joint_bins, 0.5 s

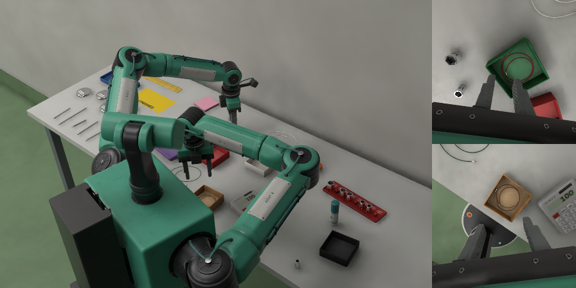R joints 97 -15 -84 97 -84 93 -127, 331 226 145, 1 0 -100, 86 -50 1, 60. L joints -57 129 38 83 114 -68 -7, 640 465 74, 0 0 -100, -43 -90 0, 28. Torso joints 577. Base. Camera -347 -1002 1366, 41 67 -62, 82 -57 -8

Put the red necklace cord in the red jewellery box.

128 128 128 128 128 128 128 139 124 130 129 125 129 131 123 66 129 128 128 128
